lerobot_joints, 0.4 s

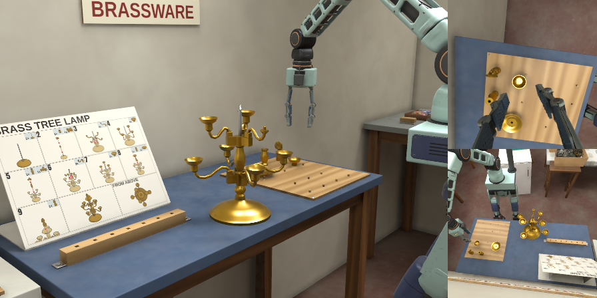R joints 12 44 -8 83 7 53 50, 581 -170 163, 1 1 -100, -95 -31 -1, 60. Torso joints 401. Base. Camera -264 1295 460, 61 -76 -23, -78 -63 -1
{"j1.pos": 12.3, "j2.pos": 43.8, "j3.pos": -7.7, "j4.pos": 83.1, "j5.pos": 7.4, "j6.pos": 53.1, "j7.pos": 49.6, "grip.pos": 44, "t1.pos": 400.8, "forward.pos": 0.0, "left.pos": 0.0, "turn_left.pos": 0.0}

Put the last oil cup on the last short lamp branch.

{"j1.pos": 11.4, "j2.pos": 45.4, "j3.pos": -8.5, "j4.pos": 82.7, "j5.pos": 8.3, "j6.pos": 51.9, "j7.pos": 52.9, "grip.pos": 44, "t1.pos": 400.7, "forward.pos": 0.0, "left.pos": 0.3, "turn_left.pos": 0.0}
